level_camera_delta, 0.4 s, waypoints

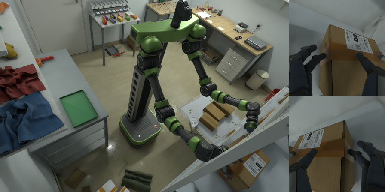R 632 829 229, 72 55 -42, -66 38 -65, 90, tips 0 -60 146, 12 58 147, -12 36 149. L 816 829 362, 17 55 -82, -83 -37 -42, 90, tips 0 60 146, 12 -58 147, -12 -36 148. Base. Camera 1333, 13 77 62, 99 -16 0

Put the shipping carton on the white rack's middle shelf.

R495496499500500500509t500500500i500500500m500521498 L504496504500500500509t500500500i500501500m500479499 B500500500
